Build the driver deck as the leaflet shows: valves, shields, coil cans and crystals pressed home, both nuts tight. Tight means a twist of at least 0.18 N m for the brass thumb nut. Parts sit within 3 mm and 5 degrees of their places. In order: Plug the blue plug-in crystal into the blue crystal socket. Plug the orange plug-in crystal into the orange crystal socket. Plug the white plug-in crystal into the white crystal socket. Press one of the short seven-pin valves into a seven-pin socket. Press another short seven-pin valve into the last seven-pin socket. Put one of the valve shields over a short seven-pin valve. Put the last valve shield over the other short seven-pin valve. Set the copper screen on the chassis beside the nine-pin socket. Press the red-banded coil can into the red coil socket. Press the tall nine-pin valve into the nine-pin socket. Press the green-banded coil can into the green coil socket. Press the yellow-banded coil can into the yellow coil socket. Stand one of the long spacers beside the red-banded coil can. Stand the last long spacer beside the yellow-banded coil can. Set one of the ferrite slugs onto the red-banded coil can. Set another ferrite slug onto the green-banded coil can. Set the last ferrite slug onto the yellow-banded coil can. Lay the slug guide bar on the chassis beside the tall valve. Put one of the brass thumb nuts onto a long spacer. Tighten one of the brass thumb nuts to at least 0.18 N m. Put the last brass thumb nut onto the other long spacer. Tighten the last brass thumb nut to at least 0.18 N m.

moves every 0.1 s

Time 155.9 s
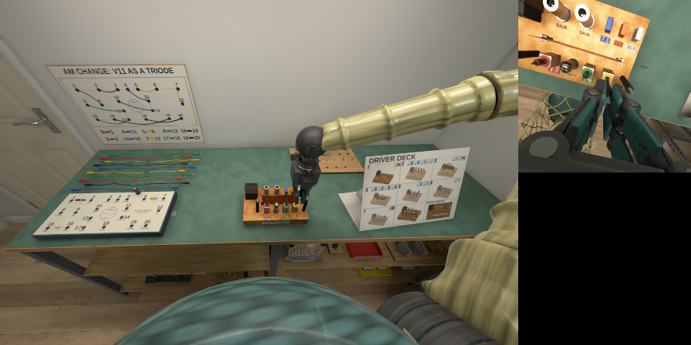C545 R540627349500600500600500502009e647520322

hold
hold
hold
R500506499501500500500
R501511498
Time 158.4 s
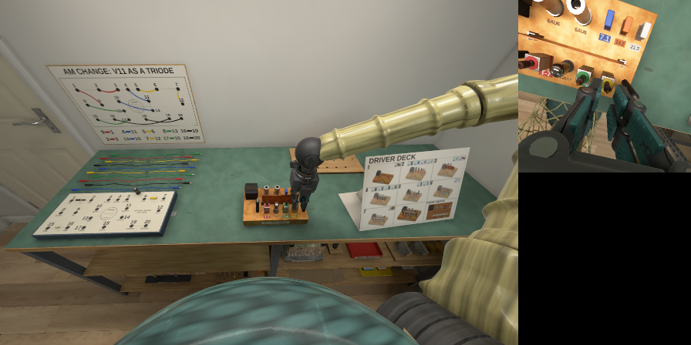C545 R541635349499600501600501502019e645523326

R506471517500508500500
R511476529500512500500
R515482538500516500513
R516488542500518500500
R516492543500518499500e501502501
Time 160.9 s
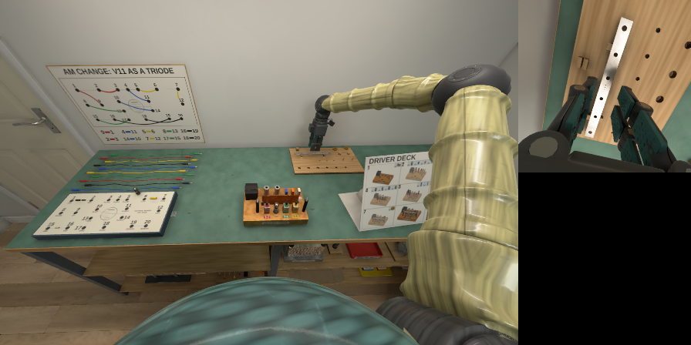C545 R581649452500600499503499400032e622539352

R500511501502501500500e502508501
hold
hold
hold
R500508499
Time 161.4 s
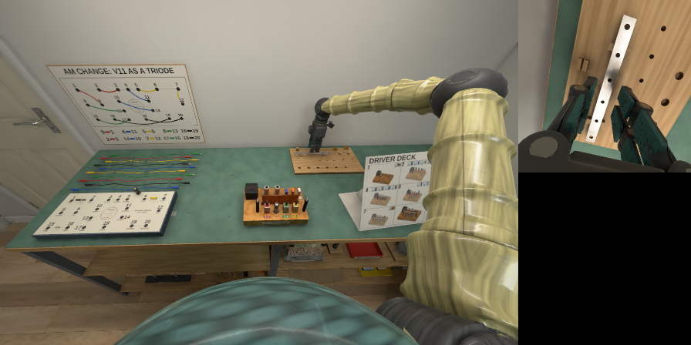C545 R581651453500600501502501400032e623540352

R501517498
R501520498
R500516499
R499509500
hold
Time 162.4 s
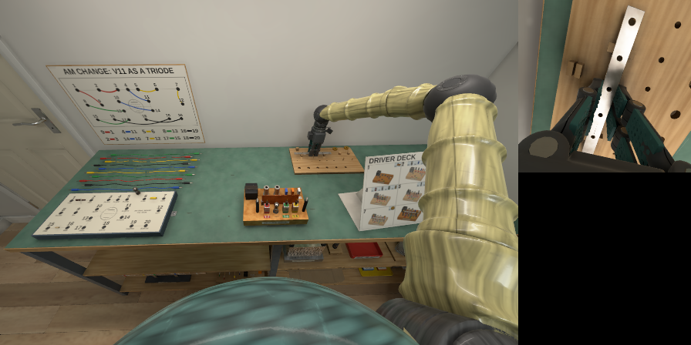C545 R582659452500600501503501400017e622544354

R499498499
R498490498
R497480496
R492471486e510483489
R486465476
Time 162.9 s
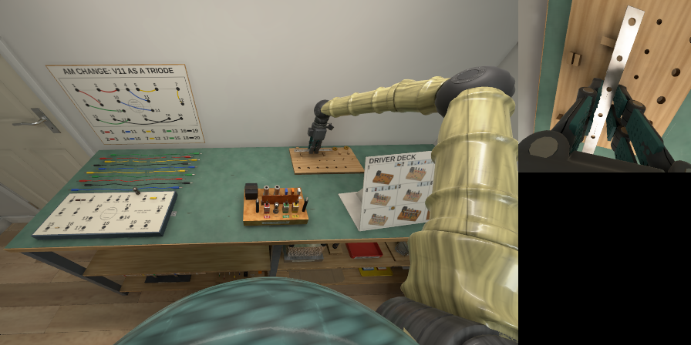C545 R579650448500600501503501400017e624539351

R482466467
R479469462
R477473459
R476476457e511479482
R476478456e511481482
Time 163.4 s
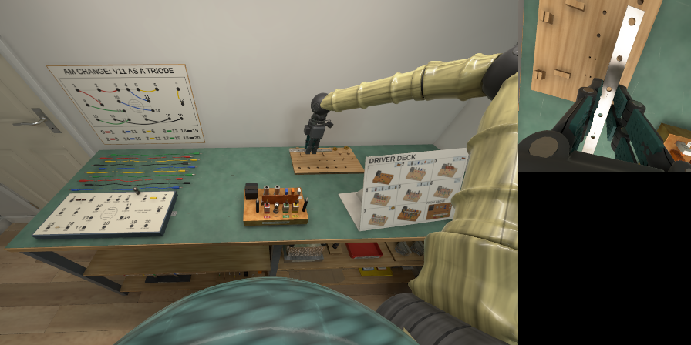C545 R569636429500600502503502400017e631524340

R476480456e508481483
R476481456e506481484
R475483455e505483485
R474484455e503483486
R474485455e501484488
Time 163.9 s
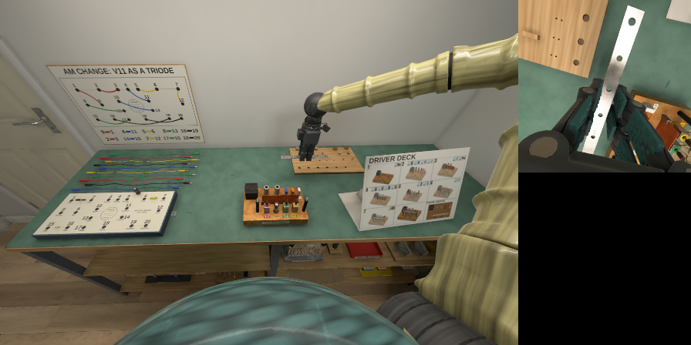C545 R554625402500600502503502400017e634514331

R474486455
R475488454
R475490453e497485491
R474491453e496487493
R474493454e493486495
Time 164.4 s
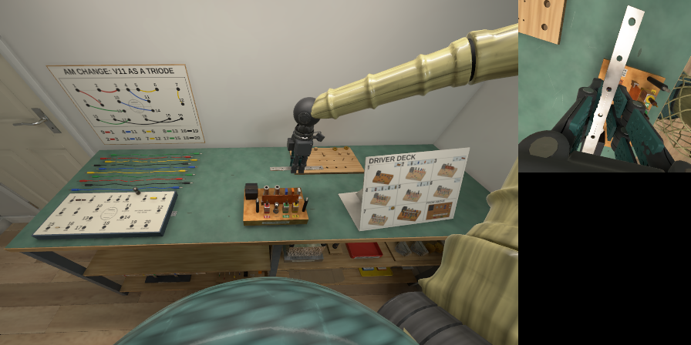C545 R541620377500600501503501400017e633505325

R474496454e490486496
R474499454e487486499
R476504457e484488503
R480508465
R485512474
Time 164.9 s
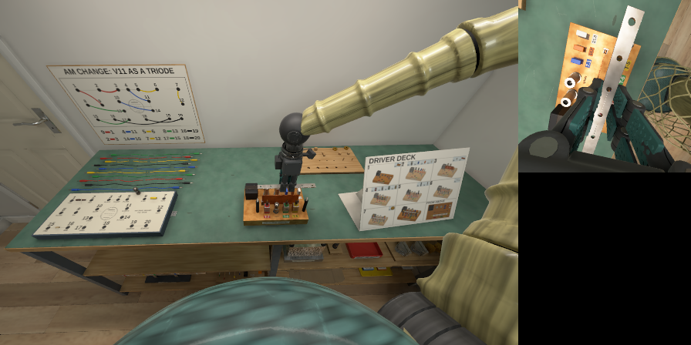C545 R529622356500600501503501400017e625497326

R490513484
R495513491
R498509496
R499505499
R499502499
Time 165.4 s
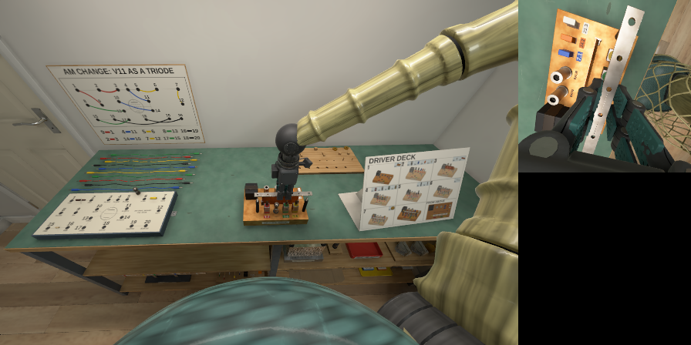C545 R527627352500600500503500400017e620497329

hold
R500500500
hold
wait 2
R499506499
R498513499500501500500e496507509
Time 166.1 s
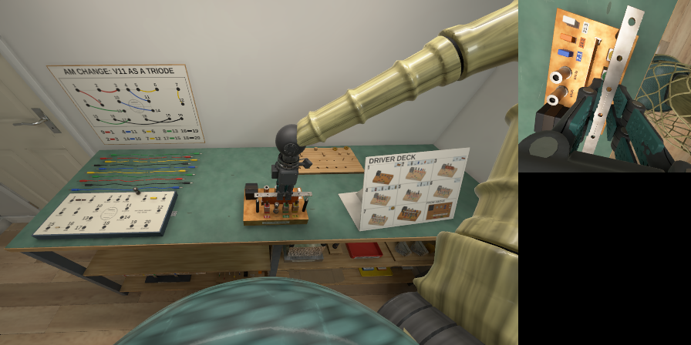C545 R527628352500600500503500400017e620497330

R498514500e497507509
R499511501
R500508500
R500508499
R499509499
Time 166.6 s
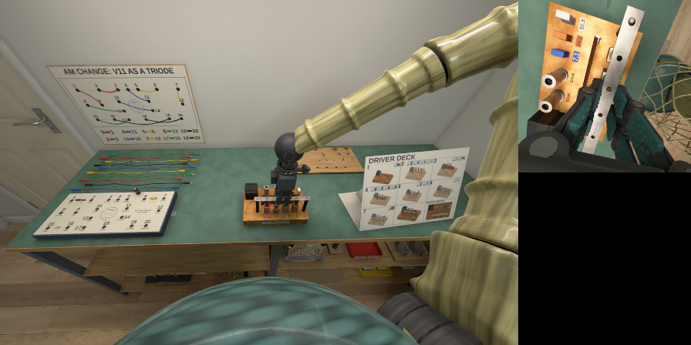C545 R526634352500600500502500400017e617500333

R499508500
R500504500
hold
hold
hold
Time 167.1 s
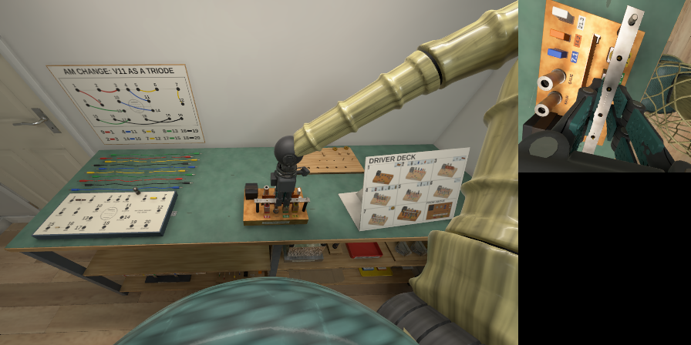C545 R527636352500600500502500400017e616501335

R499500500500500501510
R499500500500500501509
hold
R500500500500500500500
R500495499
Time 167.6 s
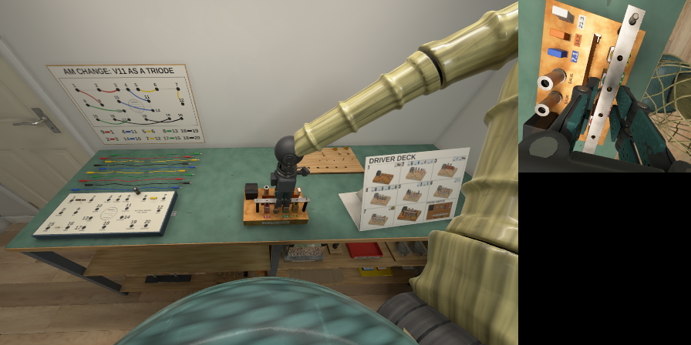C545 R526636352499600500502500400027e617501334

R500486499
R504478505500502500500e514495486
R512474515500505500500e522497482
R521477526500509500514e525500481
R528484535500513500500e525504484
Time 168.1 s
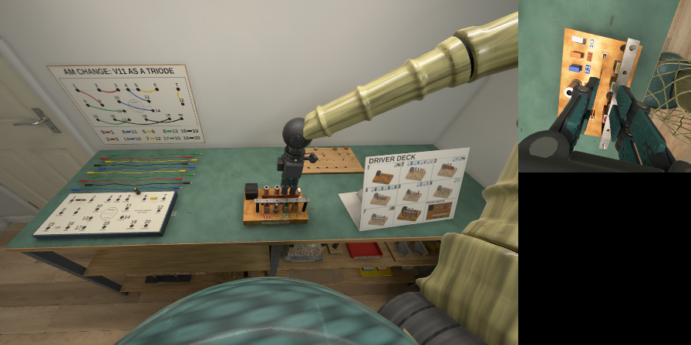C545 R532626358499600501495500400027e625499327

R532490539500515499500e522508488
R533495541500516499500
R533497541500516499500
R533499541500516499500e512508496
R534501542500516499500e510510499
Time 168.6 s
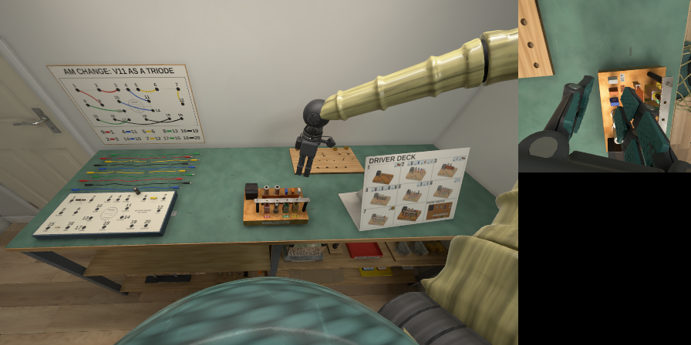C545 R552622383499600500463499407041e636504322

R534503542501516499500e507509501
R534504542501516499500e504508503
R533505541501516499500e503509505
R533506541501516499500
R533507541500516499500
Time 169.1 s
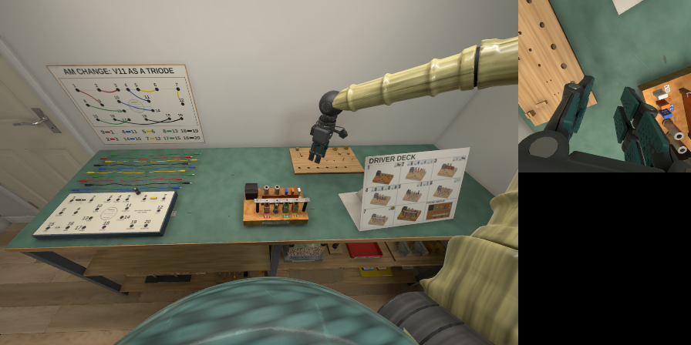C545 R570625405499600500437499423041e638510324

R533508541500516500500
R532508541501516500500e498512511
R533509540501516499500e497514513
R533510540501516499500e494514515
R532511541501516499500e491514517
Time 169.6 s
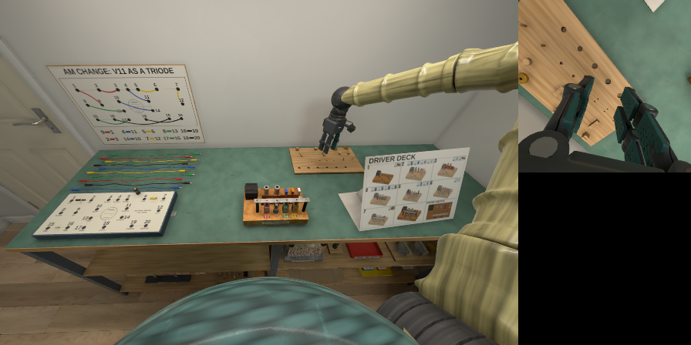C545 R589630428499600499416499445041e636517331

R531512540501516499500e490516519
R531514540501516499500e489518520
R531515540501516499500e488521521
R531517539501516499500
R530520538501516499500
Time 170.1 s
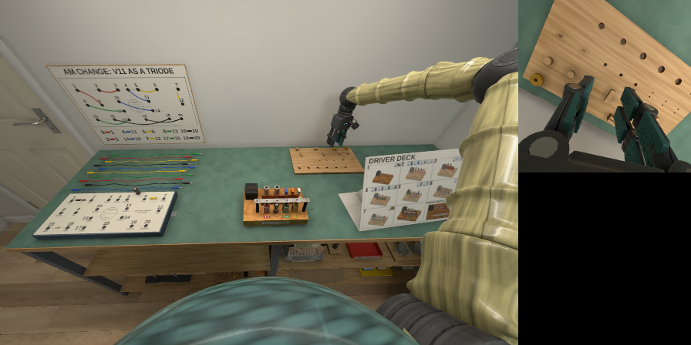C545 R607638449499600499404499473041e630528342

R528523536501515499500
R525526533501514499500
R519526525501511499500
R510523514
R503515505
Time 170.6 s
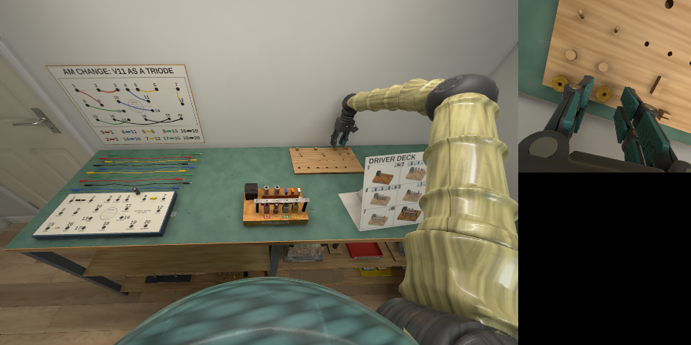C545 R617652462500600499400499491041e622544353

R499505501502500500500
R498500500
hold
hold
R499507500
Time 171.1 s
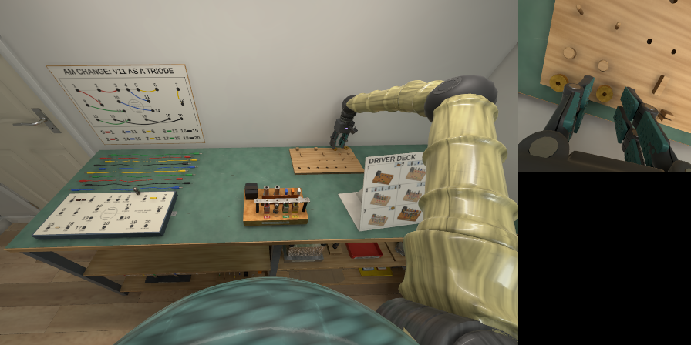C545 R617653463499600500400499491041e622544353

R498513501e498510504
R498515501e499511503
R499513501e499508502
R500507499e499504502
Re501501499
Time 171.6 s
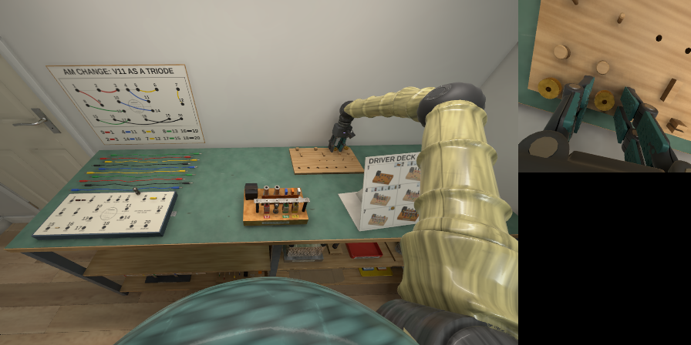C545 R617659463499600500400499491041e621549355

hold
hold
R500499500500500499500
R500500500500500499460
hold
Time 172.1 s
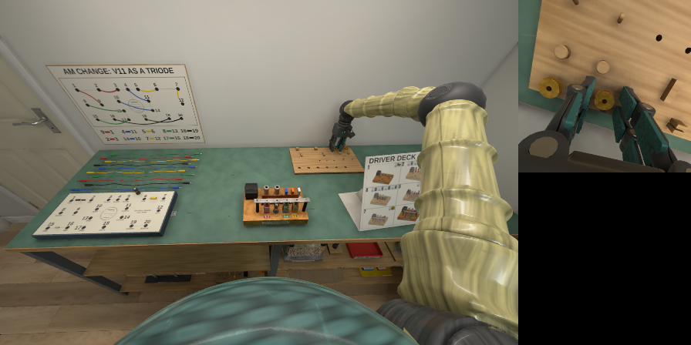C545 R617659463500600500400500491026e621548355

hold
hold
R498493499
R497484498
R491473492500497500500
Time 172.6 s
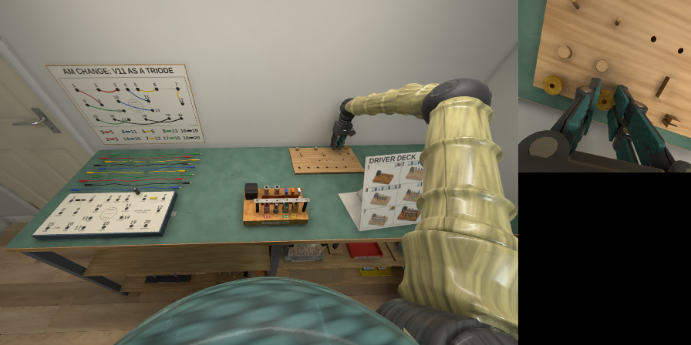C545 R616655462500600500400500491021e621546354

R482466482500491500500
R474464474500486500500e515466480
R468467468499483500500
R465472466499482500500
R463476465499482501500
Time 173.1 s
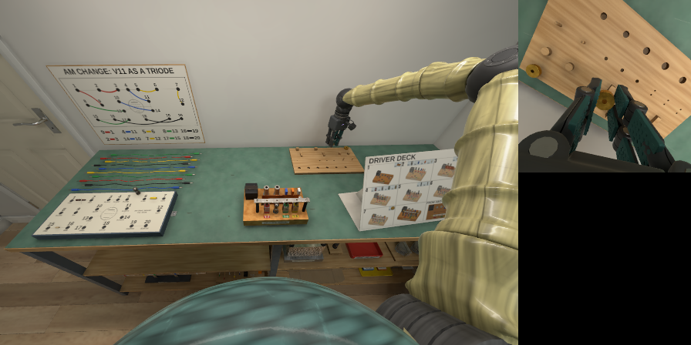C545 R603639449501600502406501466021e628528344

R462478463498481501500e510477481
R462480462498481500500e509480482
R461482462499482500500e507482484
R460484462499482500500e505482485
R460484462499482500500e503484487
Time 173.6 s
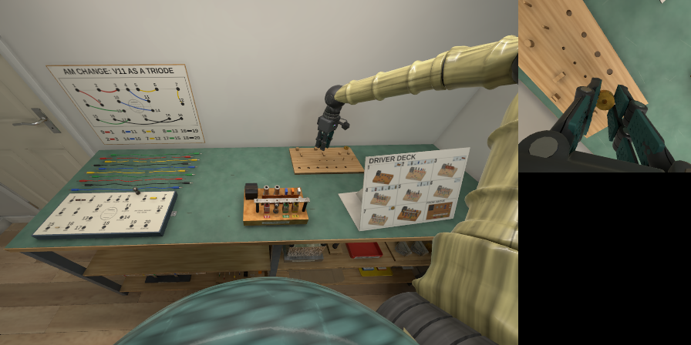C545 R580628427501600501425501434021e632516334

R460485461499482501500
R460487461499482501500
R460488461499481500500e498487493
R460488461499481500500e497489494
R460489461499482500500e496490496
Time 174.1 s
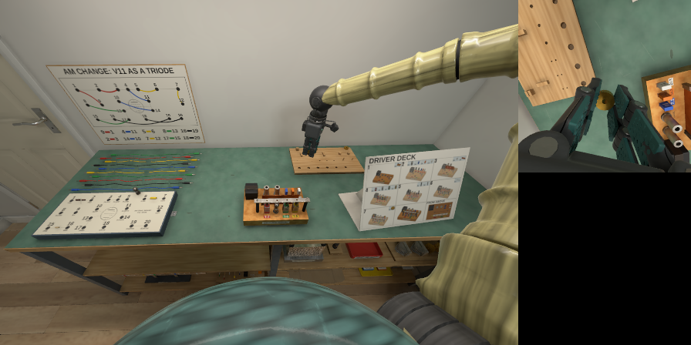C545 R559621406500600501452501412021e632508329

R459490461499482501500
R459492461499482501500
R459492461499482500500e489490501
R459493461499482500500e488492503
R459494461499482501500e485492504
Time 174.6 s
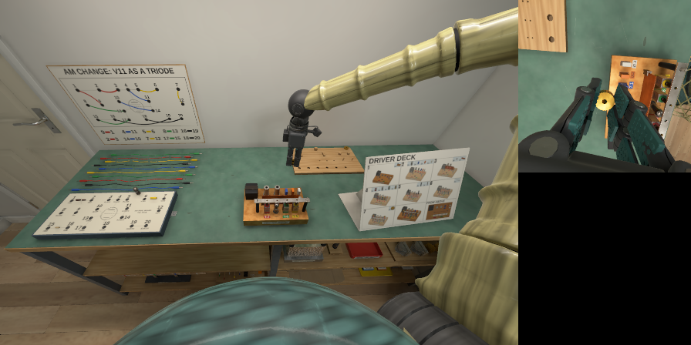C545 R537617385500600501484501401021e626502328

R459496460499481501500e483491505
R459497460499481500500e479492508
R459499460499482500500e477492509
R459502461499482501500e475493511
R460504462499482501500e472494513
